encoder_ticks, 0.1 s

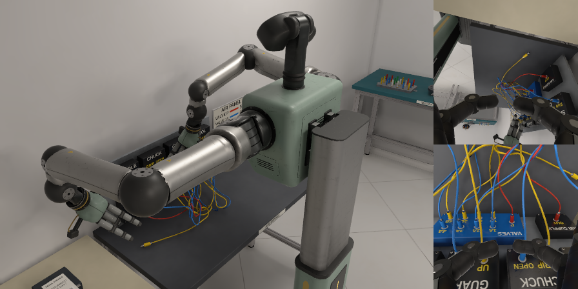R joints 100 10 -105 104 -72 -9 88, 509 32 268, 26 7 -96, -11 99 4, 16, tips 0 -18 129, 23 95 135, 0 16 130, -23 103 129. L joints 65 102 -67 100 -81 38 -80, 345 500 330, 8 -55 -83, 99 15 0, 17, tips 0 18 128, 23 -100 131, 0 -16 131, -23 -100 131. Torso joints 870. Base. Camera -517 976 1077, 59 -65 -47, -75 -66 -2
3190,2157,853,3228,1231,1948,3046,16,0,-18,129,23,95,135,0,16,130,-23,103,129,2783,3208,1281,3181,1121,2483,1133,17,0,18,128,23,-100,131,0,-16,131,-23,-100,131,870,0,0,2048

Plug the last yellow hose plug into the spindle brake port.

3195,2075,862,3206,1241,1950,3052,16,0,-18,129,23,99,132,0,16,130,-23,103,129,2785,3210,1281,3184,1122,2484,1136,17,0,18,129,23,-104,128,0,-17,130,-23,-104,128,870,0,0,2048
